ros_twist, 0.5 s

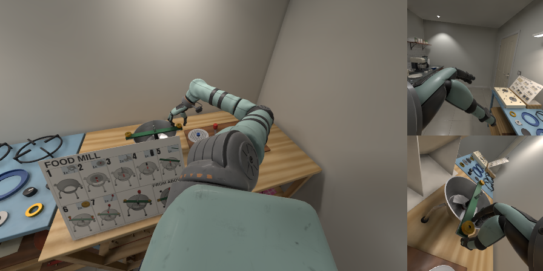R 227 -621 167, 0 1 -100, 96 26 0, 41, tips 13 12 104, 18 66 106, 4 65 105. L 389 249 586, 70 -47 -54, -67 -69 -27, 81, tips 13 10 103, 18 -89 104, 3 -89 105. Base. Head -80 43. Camera 20 -83 630, 11 -72 -69, -98 -17 3

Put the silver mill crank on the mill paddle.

right_twist: {linear: {x: -0.003, y: -0.002, z: 0.045}, angular: {x: -0.03, y: -0.05, z: 0.00}}
right_gripper: {position: 0.040}
right_thumb: {thumb_x: 0.000, thumb_y: 0.000, thumb_z: 0.000}
right_index: {index_x: 0.000, index_y: 0.000, index_z: 0.000}
right_middle: {middle_x: 0.000, middle_y: 0.000, middle_z: 0.000}
left_twist: {linear: {x: 0.000, y: 0.000, z: 0.000}, angular: {x: 0.00, y: 0.00, z: 0.00}}
left_gripper: {position: 0.081}
left_thumb: {thumb_x: 0.000, thumb_y: 0.000, thumb_z: 0.000}
left_index: {index_x: 0.000, index_y: 0.000, index_z: 0.000}
left_middle: {middle_x: 0.000, middle_y: 0.000, middle_z: 0.000}
cmd_vel: {linear: {x: 0.000, y: 0.000}, angular: {z: 0.000}}
head: {pan: 0.00, tilt: 0.00}
